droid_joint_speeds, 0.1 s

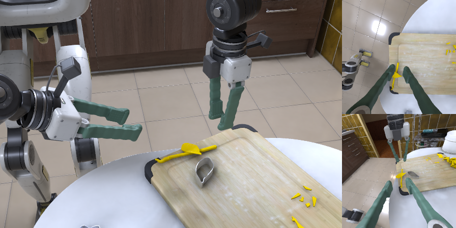R joints 106 2 -84 68 -45 26 -131, 547 221 902, -28 82 -50, 95 32 0, 40. L joints -26 127 40 114 -61 7 67, 502 424 855, 0 0 -100, 98 22 0, 24. Torso joints 365. Camera 1139 188 1374, -78 16 -61, 19 98 1

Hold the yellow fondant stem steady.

[0.00, 0.00, 0.00, 0.01, 0.00, 0.00, 0.00, 0.68, -0.37, 0.17, -0.02, -0.07, 0.30, -0.23, -0.03, 0.80, 0.000]
